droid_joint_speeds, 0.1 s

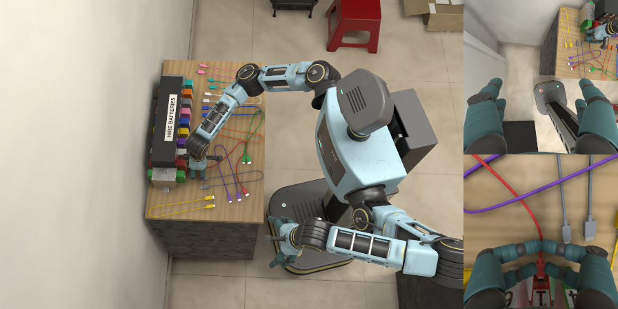R joints 53 34 -68 81 58 -83 -31, 521 -185 815, 5 -1 -100, 27 96 0, 0, tips 19 -6 109, 19 7 109, -19 12 108, -19 -12 108. L joints 24 140 0 139 -35 53 -71, 344 228 1154, 29 -21 -93, -21 -97 15, 112, tips 19 66 131, 19 -66 131, -19 -66 131, -19 66 131. Torso joints 728. Base. Camera 522 477 2435, -8 -39 -92, -97 22 -1

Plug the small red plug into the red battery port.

[0.01, -0.03, -0.01, -0.07, -0.03, 0.05, -0.07, 1.00, 0.000, 0.000, 0.000, 0.000, 0.000, 0.000, 0.000, 0.000, 0.000, 0.000, 0.000, 0.000, 0.00, 0.00, 0.00, 0.00, 0.00, 0.00, 0.00, 0.00, 0.000, 0.000, 0.000, 0.000, 0.000, 0.000, 0.000, 0.000, 0.000, 0.000, 0.000, 0.000, 0.000, 0.000, 0.000, 0.00]
